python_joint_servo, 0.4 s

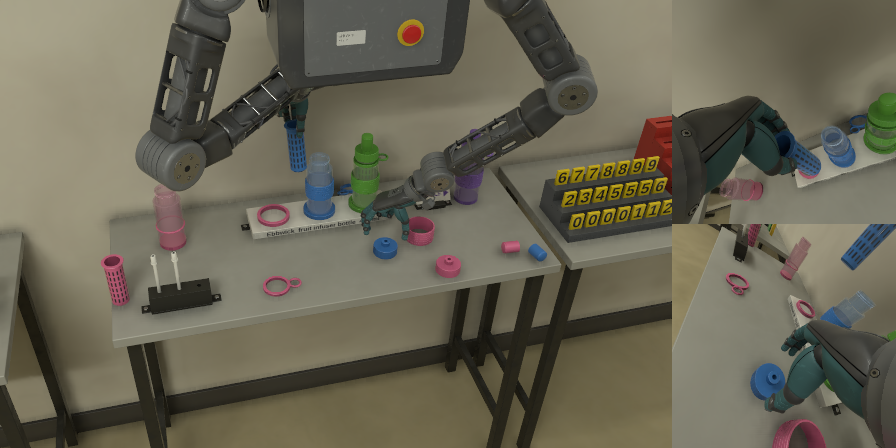R joints -10 44 -66 94 -13 -13 26, 147 -125 66, 1 1 -100, 49 87 2, 80, tips 15 -1 124, 24 94 125, 7 94 125, -10 40 66. L joints -18 25 -51 133 -31 -85 62, 272 75 321, 0 -2 -100, -99 -15 0, 35, tips 15 -21 124, 24 -71 126, 7 -72 126, -10 -42 57. Torso joints 738. Base. Camera -1210 346 1213, 76 -19 -62, -23 -97 1
right.servo_j([-0.178, 0.766, -1.158, 1.636, -0.221, -0.221, 0.449])
right.gripper.move(0.080)
right.move_thumb(0.015, -0.001, 0.124)
right.move_index(0.024, 0.094, 0.125)
right.move_middle(0.007, 0.094, 0.125)
right.move_ring(-0.010, 0.040, 0.066)
left.servo_j([-0.306, 0.444, -0.886, 2.329, -0.540, -1.478, 1.091])
left.gripper.move(0.035)
left.move_thumb(0.015, -0.021, 0.124)
left.move_index(0.024, -0.071, 0.126)
left.move_middle(0.007, -0.072, 0.126)
left.move_ring(-0.010, -0.042, 0.057)
torso.move(0.738)
base.move(0.000, 0.000, 0.000)

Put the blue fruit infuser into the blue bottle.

right.gripper.move(0.081)
right.move_index(0.024, 0.095, 0.126)
left.servo_j([-0.117, 0.250, -0.926, 2.175, -0.470, -1.517, 0.917])
left.gripper.move(0.021)
left.move_thumb(0.016, -0.030, 0.123)
left.move_index(0.023, -0.067, 0.125)
left.move_middle(0.006, -0.068, 0.124)
left.move_ring(-0.010, -0.041, 0.057)
